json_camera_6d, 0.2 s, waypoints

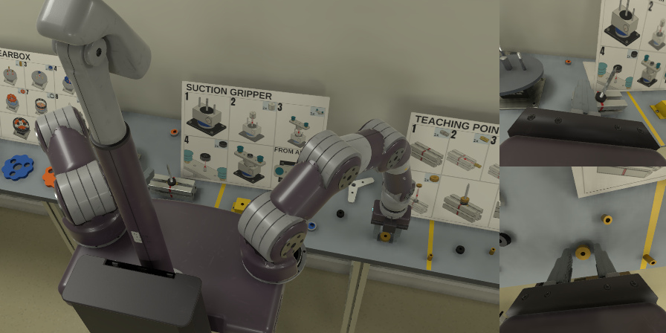R 373 186 1602, 4 62 78, 97 16 -18, 42. L -288 21 1676, 41 -55 73, 91 31 -28, 0. Base. Camera 1417, -5 -61 -79
{"right": {"position": [0.373, 0.186, 1.602], "rotation": [0.237, -0.767, 0.596, 0.971, 0.161, -0.179], "gripper": 0.042}, "left": {"position": [-0.288, 0.021, 1.676], "rotation": [0.073, -0.779, -0.622, 0.909, 0.309, -0.281], "gripper": 0.000}, "base": [0.000, 0.000, 0.000]}

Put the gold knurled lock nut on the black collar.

{"right": {"position": [0.373, 0.189, 1.606], "rotation": [0.237, -0.770, 0.593, 0.971, 0.159, -0.181], "gripper": 0.042}, "left": {"position": [-0.288, 0.021, 1.676], "rotation": [0.073, -0.779, -0.623, 0.909, 0.309, -0.280], "gripper": 0.000}, "base": [0.000, 0.000, 0.000]}
